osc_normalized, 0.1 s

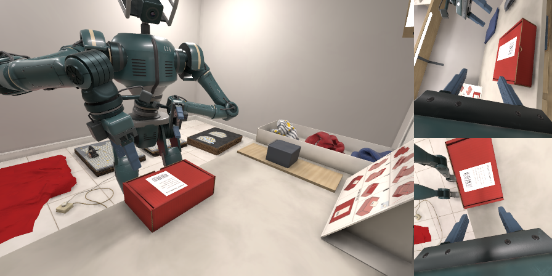R 533 -215 993, -6 26 -97, 98 20 -1, 68. L 359 6 992, 93 -32 -19, -21 -4 -98, 70. Base. Camera 978 -301 1223, -76 54 -37, 55 83 7

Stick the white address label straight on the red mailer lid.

[0.025, -0.051, 0.030, 0.005, 0.001, -0.001, -0.48, 0.000, 0.000, 0.000, 0.000, 0.000, 0.000, -0.27, 0.000, 0.000, 0.000]
